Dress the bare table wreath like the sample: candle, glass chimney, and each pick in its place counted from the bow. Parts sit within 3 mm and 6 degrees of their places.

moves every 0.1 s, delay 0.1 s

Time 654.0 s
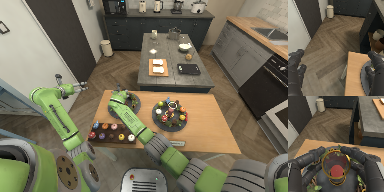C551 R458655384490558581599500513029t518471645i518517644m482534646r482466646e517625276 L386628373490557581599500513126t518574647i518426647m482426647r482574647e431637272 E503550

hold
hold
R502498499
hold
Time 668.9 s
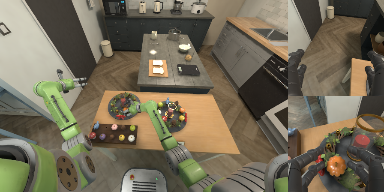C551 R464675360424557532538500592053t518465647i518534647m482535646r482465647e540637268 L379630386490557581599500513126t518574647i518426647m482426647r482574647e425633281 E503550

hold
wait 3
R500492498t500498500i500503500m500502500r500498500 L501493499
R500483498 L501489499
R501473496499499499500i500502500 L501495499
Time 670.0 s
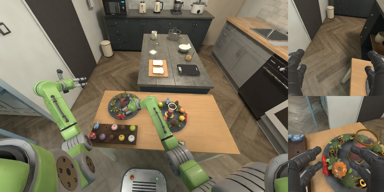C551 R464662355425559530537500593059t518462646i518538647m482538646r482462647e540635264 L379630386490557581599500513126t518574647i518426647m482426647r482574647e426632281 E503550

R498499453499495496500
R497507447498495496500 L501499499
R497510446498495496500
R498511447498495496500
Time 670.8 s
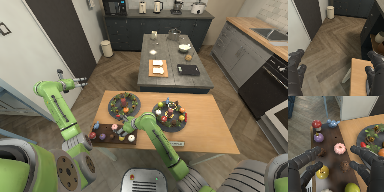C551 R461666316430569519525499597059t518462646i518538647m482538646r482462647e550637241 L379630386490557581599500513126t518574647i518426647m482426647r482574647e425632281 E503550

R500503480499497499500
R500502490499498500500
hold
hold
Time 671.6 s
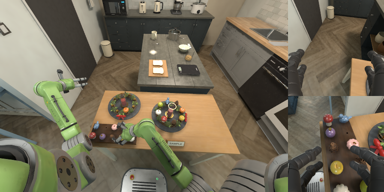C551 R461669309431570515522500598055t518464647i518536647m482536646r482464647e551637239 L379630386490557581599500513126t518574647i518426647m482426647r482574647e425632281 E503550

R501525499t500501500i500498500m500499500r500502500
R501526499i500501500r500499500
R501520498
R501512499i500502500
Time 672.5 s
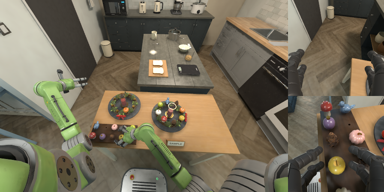C551 R461680309431570515522500598050t518467646i518533647m482534646r482467646e552639238 L379630386490557581599500513126t518574647i518426647m482426647r482574647e425632281 E503550

Rt500512500i500488500m500488500r500512500
Rt500511500i500489500m500488500r500512500
Rt500501499i500498499m500497499r500503499
Rt500501498i500495497m500492497r500508497
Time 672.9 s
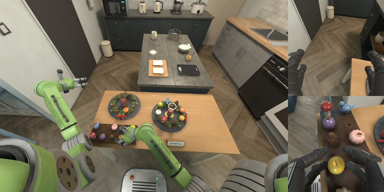C551 R461680309431570515522500598025t518479646i518521646m482526647r482474647e552639238 L379630386490557581599500513126t518574647i518426647m482426647r482574647e425632281 E503550

Rt500503498i500493497m500488496r500512496
hold
hold
R501492499
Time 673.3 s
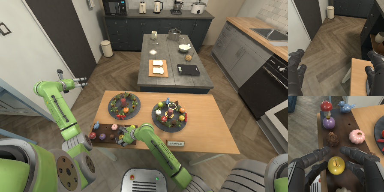C551 R461680309431571515522500598016t518482644i518514644m482525646r482475646e552639238 L379630386490557581599500513126t518574647i518426647m482426647r482574647e425632281 E503550

R501484499
R501474500500501500500
R500466501500502500500
R498461508500505500500
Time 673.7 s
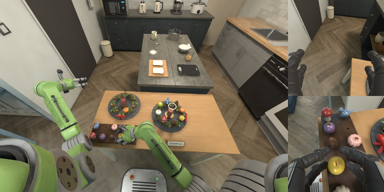C551 R461671309431570516523500597016t518482644i518514644m482525646r482475646e552637238 L379630386490557581599500513126t518574647i518426647m482426647r482574647e425632281 E503550

R495462516500507500500
R491471528500509500500
R489483538500511500500e479499527 Le500499500
R487494546500512500500
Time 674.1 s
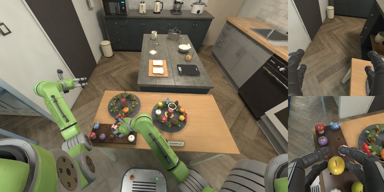C551 R457659320434571525535500594016t518482644i518514644m482525646r482475646e545635246 L379630386490557581599500513126t518574647i518426647m482426647r482574647e425632281 E503550

R486500549501513500500
R486502549501513500500
R487503549501514500500
R487503549501514500500
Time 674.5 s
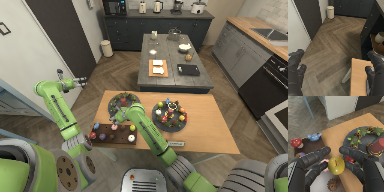C551 R452659341439571536552500586016t518482644i518514644m482525646r482475646e536633259 L379630386490557581599500513126t518574647i518426647m482426647r482574647e426632281 E503550

R487504547501513500500
R488507541501511500500
R490510533501510500500
R495512521501507500500
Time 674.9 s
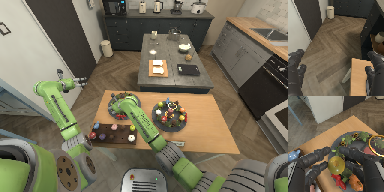C551 R447662359446571546565500576016t518482644i518514644m482525646r482475646e527629270 L379630386490557581599500513126t518574647i518426647m482426647r482574647e426632281 E503550

R498512510501504500500
R500508503
R501503499500501500500
hold
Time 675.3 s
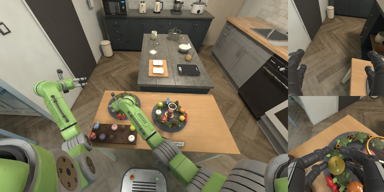C551 R446666363448571548568500574016t518482644i518514644m482525646r482475646e526629272 L380630386490557581599500513126t518574647i518426647m482426647r482574647e426632281 E503550

R501500499
hold
hold
hold
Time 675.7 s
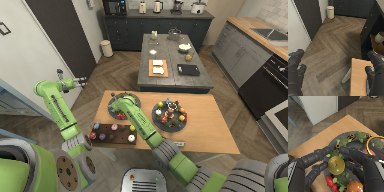C551 R446666363448571548568500573016t518482644i518514644m482525646r482475646e526629272 L379630386490557581599500513126t518574647i518426647m482426647r482574647e426632281 E503550

R501501498
R501503498
R501505498
R501505498
R500505499
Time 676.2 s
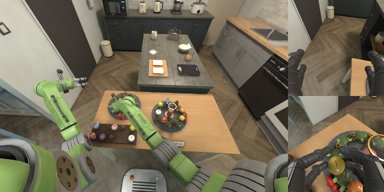C551 R446668362449571548568500573016t518482644i518514644m482525646r482475646e526629271 L379630386490557581599500513126t518574647i518426647m482426647r482574647e426632281 E503550

R500505499
R501505499
R502506498
R501505499
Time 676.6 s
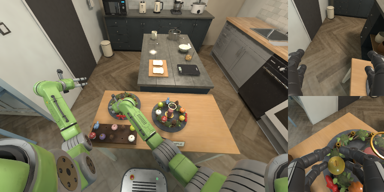C551 R446670362448571548568500573016t518482644i518514644m482525646r482475646e526630271 L379630386490557581599500513126t518574647i518426647m482426647r482574647e426632281 E503550

R501505499
R501505499
R501505498
R501505499
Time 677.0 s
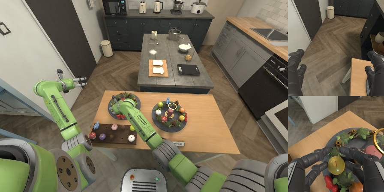C551 R446673362449571548568500573016t518482644i518514644m482525646r482475646e526630271 L379630386490557581599500513126t518574647i518426647m482426647r482574647e426632281 E503550

R501505499
R501504499
hold
hold
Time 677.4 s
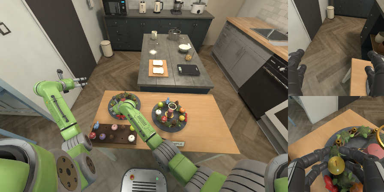C551 R446675362448571548568500573016t518482644i518514644m482526646r482475646e526631271 L379630386490557581599500513126t518574647i518426647m482426647r482574647e426632281 E503550

hold
R501500499501500501500t500498500i500502500m500491497r500509497
Rt500492501i500510502m500498499r500501499
Rt500486502i500517503m500506500r500493500
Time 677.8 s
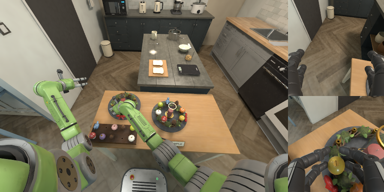C551 R446675362448570548568500573018t518481644i518515644m482526646r482475646e526631271 L379630386490557581599500513126t518574647i518426647m482426647r482574647e426632281 E503550

Rt500487502i500517503m500508501r500491501
Rm500508500r500491500
Rm500504500r500496500
Rt500498500i500503500m500502500r500498500 L501498498
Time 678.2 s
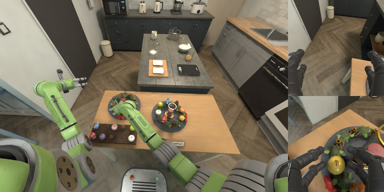C551 R446675362448570548568500573049t518467647i518532647m482533647r482466647e526631271 L379630386490557581599500513126t518574647i518426647m482426647r482574647e426632281 E503550

Rt500498500i500502500m500501500 L501493498
L501490499
L501496499
R501498499 L501506499
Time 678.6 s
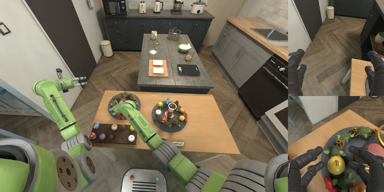C551 R446675362448570549568500573053t518465647i518534647m482535647r482465647e526631271 L379628386490557581599500513126t518574647i518426647m482426647r482574647e425631281 E503550

R501493499 L500507498
R501486498
R501479493502500500500 L501499499
R501475486504500499500
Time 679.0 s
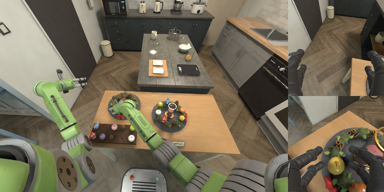C551 R446671362448570549568499573053t518465647i518534647m482535647r482465647e527630270 L379630386490557581599500513126t518574647i518426647m482426647r482574647e426632281 E503550

R500479473506500498500
R500487462507500498500
R500496453508500498500
R500501449509499498500
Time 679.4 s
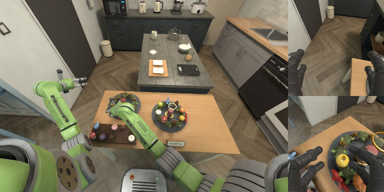C551 R446664350450567555568491573053t518465647i518534647m482535647r482465647e531634258 L379630386490557581599500513126t518574647i518426647m482426647r482574647e426632281 E503550

R500504447510499497500
R500505448510499497500
R499504449509499498500
R500504451508499498500
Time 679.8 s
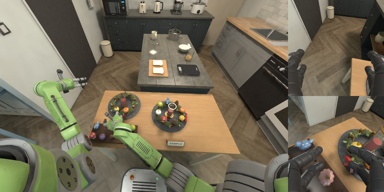C551 R445666329452561563566478572053t518465647i518534647m482535647r482465647e540638246 L379630386490557581599500513126t518574647i518426647m482426647r482574647e426632281 E503550

R500504456508499498500
R500504463507499498500
R500502473505499498500
R500501481503499499500
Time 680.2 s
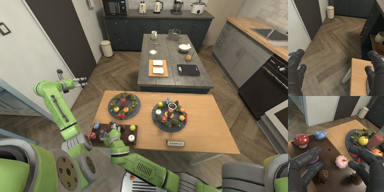C551 R445667313453555569565469570053t518465647i518534647m482535647r482465647e546639241 L379630386490557581599500513126t518574647i518426647m482426647r482574647e426632281 E503550

R501500490
R501500496
hold
hold
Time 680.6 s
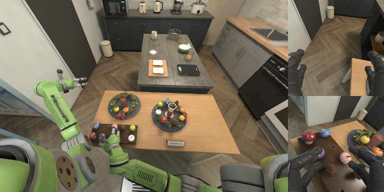C551 R445667309452554569564468570053t518465647i518534647m482535647r482465647e547639240 L379630386490557581599500513126t518574647i518426647m482426647r482574647e426632281 E503550

hold
R501509499t500503500i500497500m500497500r500503500
R501519499i500495499m500496499r500504499
R501527498t500507499i500490498m500490498r500510498
R501527499t500501500i500498500m500499500r500501500
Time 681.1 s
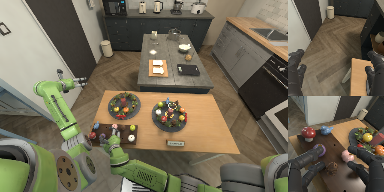C551 R444674309452554569564468569044t518469646i518529646m482530646r482470646e547641240 L379630386490557581599500513126t518574647i518426647m482426647r482574647e426632281 E503550

R501521499i500502501
R501512499
R501505498
R501502498
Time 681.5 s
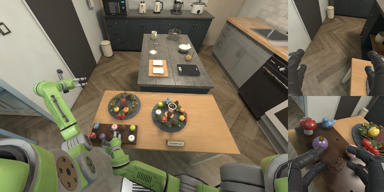C551 R445680309452554569564467570046t518468647i518531647m482531646r482469646e548642240 L379630386490557581599500513126t518574647i518426647m482426647r482574647e426632281 E503550

hold
hold
R501500500501500500500t500503500i500497500m500498500r500502500
Rt500508500i500491500m500492500r500508500
Rt500512500i500487500m500489500r500512500
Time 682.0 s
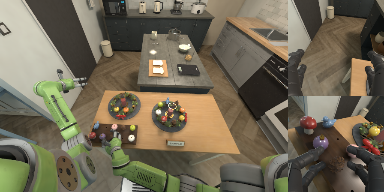C551 R445681309452554570564467569043t518470647i518530647m482531646r482470646e547642240 L379630386490557581599500513126t518574647i518426647m482426647r482574647e426632281 E503550

Rt500512500i500487500m500489500r500512500
Rt500505500i500494499m500496500r500503500
Rt500505500i500495500m500501500r500499500
Rt500502499i500496498m500494498r500507498
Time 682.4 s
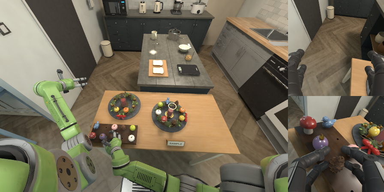C551 R445681309452554570564467569019t518482647i518517647m482525647r482476647e547642240 L379630386490557581599500513126t518574647i518426647m482426647r482574647e426632281 E503550

Rt500505498i500491497m500488497r500513496
Rt500506497i500489495m500485495r500516495
R501495499i500492497
R501487499m500486496
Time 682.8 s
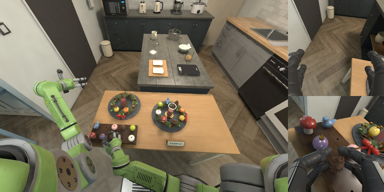C551 R445681309452554570564467569003t518488644i518508643m482523646r482477647e548642240 L379630386490557581599500513126t518574647i518426647m482426647r482574647e426632281 E503550

R501478500
R501469502499501500500
R502464511
R503462525500502500500
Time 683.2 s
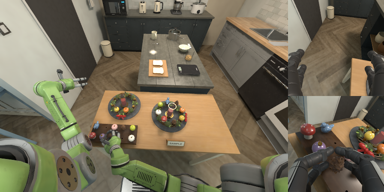C551 R445671310453554569565468569000t518489644i518505642m482523646r482477647e547640241 L379630386490557581599500513126t518574647i518426647m482426647r482574647e426632281 E503550

R505467538501503500500
R505472546501504500500
R505476550500504500500
R502478551500503500500
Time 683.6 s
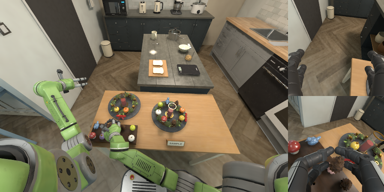C551 R446658327456554572567467566000t518489644i518505642m482523646r482477647e540637246 L379630386490557581599500513126t518574647i518426647m482426647r482574647e426632281 E503550

R498479551500503500500
R494479550500504500500
R489479549500504500500
R484480548501503500500
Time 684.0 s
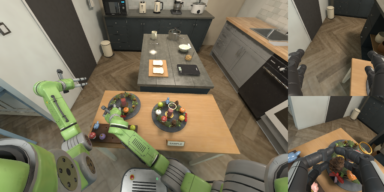C551 R445650348459555573570467563000t518490644i518505642m482523646r482477647e528632258 L379630386490557581599500513126t518574647i518426647m482426647r482574647e426632281 E503550

R481485546501503500500
R480494542500503500500
R482509536500503500500
R485526527500503501500
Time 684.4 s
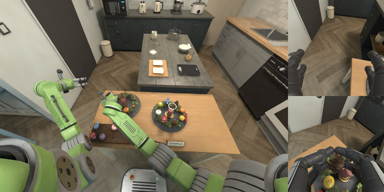C551 R437645368463555575573467560000t518490644i518505642m482523646r482477647e516624271 L379630386489557581599500513126t518574647i518426647m482426647r482574647e426632281 E503550

R491538517
R495541509501501500500
R498536502501501500500
R499527498
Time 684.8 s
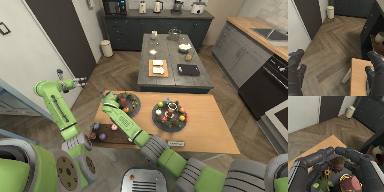C551 R434660375465554576575467558000t518490644i518505642m482523646r482477647e513625275 L379630386490557581599500513126t518574647i518426647m482426647r482574647e426632281 E503550

R500517498
hold
R501501498
hold
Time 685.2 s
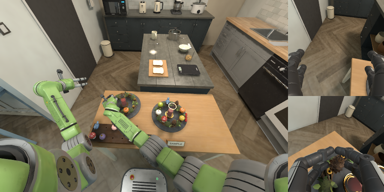C551 R433666375465554577575467557000t518490644i518505642m482523646r482477647e512625275 L379630386490557581599500513126t518574647i518426647m482426647r482574647e426632281 E503550

hold
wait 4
R501501499
R500503499
R500505499
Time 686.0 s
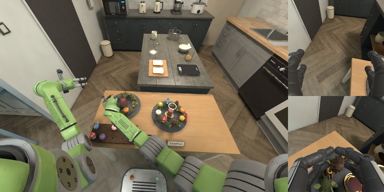C551 R433667375465554577575467557000t518490644i518505642m482523646r482477647e512625275 L379630386490557581599500513126t518574647i518426647m482426647r482574647e426632281 E503550

R501505499
R502505499
R502505499
R501505499
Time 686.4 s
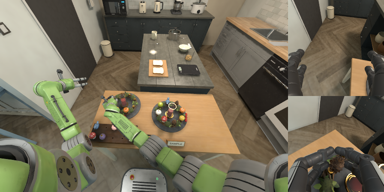C551 R433669375465554577575467557000t518490644i518505642m482523646r482477647e512626275 L379630386490557581599500513126t518574647i518426647m482426647r482574647e426632281 E503550

R501505499
R501505499
R501505499
R501505499
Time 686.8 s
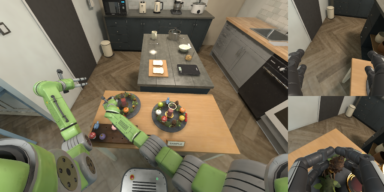C551 R433672375465554577575467557000t518490644i518505642m482523646r482477647e512626275 L379630386490557581599500513126t518574647i518426647m482426647r482574647e426632281 E503550

R501505499
R501505499
R501505499
R501503499
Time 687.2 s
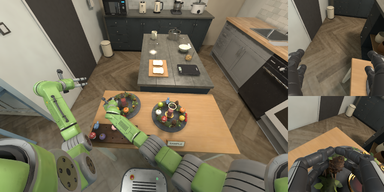C551 R433675375465554577575467557000t518490644i518505642m482523646r482477647e511626276 L379630386490557581599500513126t518574647i518426647m482426647r482574647e426632281 E503550

hold
hold
hold
Rt500497501i500504501m500489497r500512496
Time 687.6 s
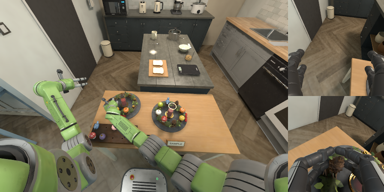C551 R433675375465554577575467557000t518490644i518505642m482523646r482477647e511626276 L379630386490557581599500513126t518574647i518426647m482426647r482574647e426632281 E503550

R501500500501500501500t500489502i500514503m500498499r500503498
Rt500482503i500523504m500506500r500494500
Rt500483502i500521503m500507500r500492500
R502499499500500500500m500507500r500492500
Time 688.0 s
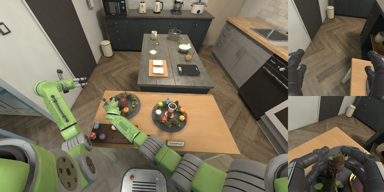C551 R433675375465553577575467557035t518473646i518524646m482528646r482473646e511627276 L379630386490557581599500513126t518574647i518426647m482426647r482574647e426632281 E503550

Rm500504500r500496500
Rt500499500
R501497499
R501492499
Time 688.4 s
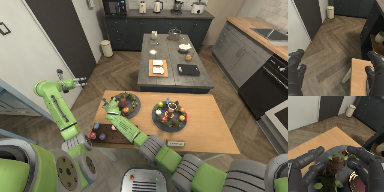C551 R433675375465554577575467557045t518469647i518530646m482531646r482469646e511627275 L379630386490557581599500513126t518574647i518426647m482426647r482574647e426632281 E503550

R501486499
R500477499
R501470499
R501465499i500501500
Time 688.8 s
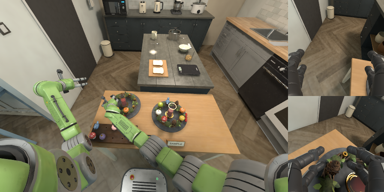C551 R433667375465553577575467557045t518469646i518530646m482531646r482469646e512626275 L379630386490557581599500513126t518574647i518426647m482426647r482574647e426632281 E503550

R501468498
R501474499
R501482499
R501490499
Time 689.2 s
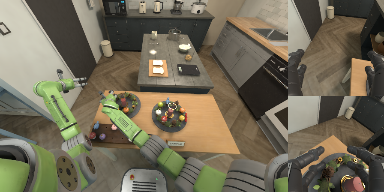C551 R433656375465554577575467557046t518469646i518531646m482531646r482469646e513624274 L379630386490557581599500513126t518574647i518426647m482426647r482574647e426632281 E503550

hold
R501500499
hold
hold
